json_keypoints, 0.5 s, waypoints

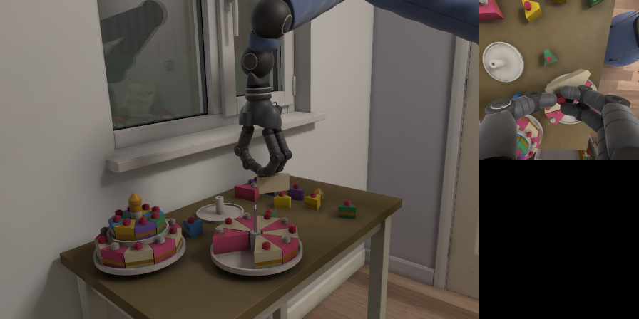R 759 -99 171, -1 0 -100, -86 51 1, 5, tips 0 -15 158, 15 12 160, -15 13 160. Base. Camera 595 790 441, 23 -94 -25, -97 -23 -4
{"arm": {"points": [760.5, -99.3, 291.4, 769.8, -105.6, 171.3, 748.3, -93.0, 171.6], "thumb": [0.0, -15.1, 158.0], "index": [15.2, 11.8, 159.5], "middle": [-15.2, 12.9, 159.6]}, "base": [0.0, 0.0, 0.000]}

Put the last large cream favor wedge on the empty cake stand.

{"arm": {"points": [803.3, 13.1, 312.5, 812.4, 11.0, 192.5, 793.0, 15.8, 192.6], "thumb": [0.0, -12.1, 157.0], "index": [15.2, 9.8, 159.6], "middle": [-15.2, 10.2, 158.1]}, "base": [0.1, 0.0, 0.000]}
